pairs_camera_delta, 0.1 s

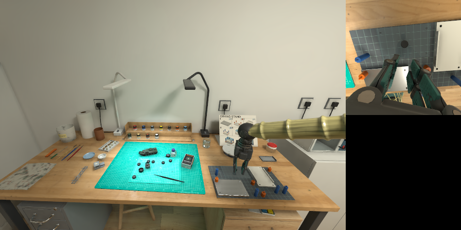R 369 296 751, 0 93 37, 91 15 -38, 28. Base. Camera 646, 0 -93 -38

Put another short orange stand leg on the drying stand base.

position x=+50 y=-1 z=+13 rotation rx=+0.0 ry=-4.6 rz=-1.9 | base forward=+0 left=+0 turn_left=+0.0
